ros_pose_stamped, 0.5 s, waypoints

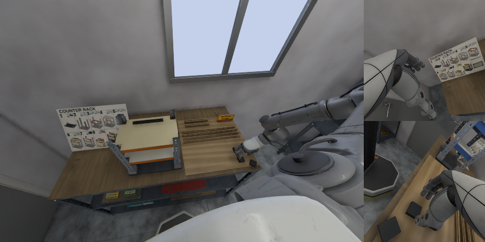R 306 -529 901, 0 0 -100, 25 97 0, 50, tips 13 18 134, 25 84 136, 7 84 135, -11 85 131. L 537 441 1434, 0 0 -100, -100 0 0, 104, tips 9 10 133, 25 -112 135, 7 -113 135, -11 -113 131. Base. Head -23 47. Camera 128 -31 1601, 63 -26 -73, -39 -92 0
right_pose: {position: {x: 0.3063, y: -0.5291, z: 0.9008}, orientation: {x: 0.127, y: 0.992, z: -0.001, w: 0.002}}
right_gripper: {position: 0.0497}
right_thumb: {thumb_x: 0.0132, thumb_y: 0.0177, thumb_z: 0.1341}
right_index: {index_x: 0.0254, index_y: 0.0835, index_z: 0.1355}
right_middle: {middle_x: 0.0068, middle_y: 0.0837, middle_z: 0.1354}
right_ring: {ring_x: -0.0114, ring_y: 0.0846, ring_z: 0.1314}
left_pose: {position: {x: 0.5365, y: 0.4407, z: 1.4338}, orientation: {x: 0.707, y: -0.707, z: -0.001, w: 0.001}}
left_gripper: {position: 0.1037}
left_thumb: {thumb_x: 0.0088, thumb_y: 0.0099, thumb_z: 0.1331}
left_index: {index_x: 0.0249, index_y: -0.1125, index_z: 0.1348}
left_middle: {middle_x: 0.0065, middle_y: -0.1126, middle_z: 0.1353}
left_ring: {ring_x: -0.0113, ring_y: -0.1132, ring_z: 0.1313}
base: {forward: 0.0000, left: 0.0000, turn_left: 0.000}
head: {pan: -0.398, tilt: 0.819}

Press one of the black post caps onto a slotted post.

right_pose: {position: {x: 0.3081, y: -0.5276, z: 0.8605}, orientation: {x: 0.133, y: 0.991, z: -0.002, w: 0.001}}
right_gripper: {position: 0.0494}
right_thumb: {thumb_x: 0.0130, thumb_y: 0.0180, thumb_z: 0.1341}
right_ring: {ring_x: -0.0114, ring_y: 0.0848, ring_z: 0.1314}
left_pose: {position: {x: 0.5365, y: 0.4404, z: 1.4339}, orientation: {x: 0.707, y: -0.707, z: 0.000, w: 0.002}}
base: {forward: 0.0001, left: 0.0001, turn_left: 0.000}
head: {pan: -0.400, tilt: 0.820}
